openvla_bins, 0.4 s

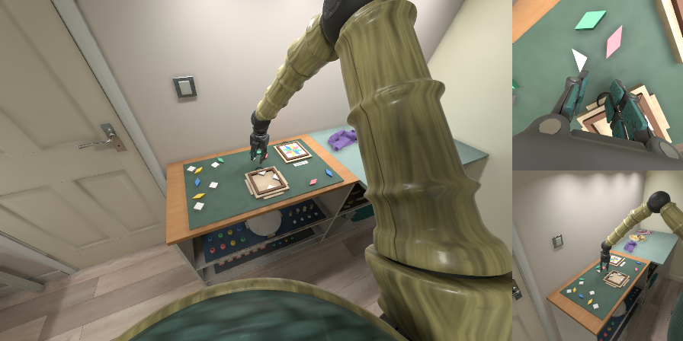R 11 -72 907, -4 65 76, 88 38 -28, 38. Base. Camera 642, 0 -73 -68

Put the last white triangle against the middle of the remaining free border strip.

110 101 164 111 65 51 86 128 128 128
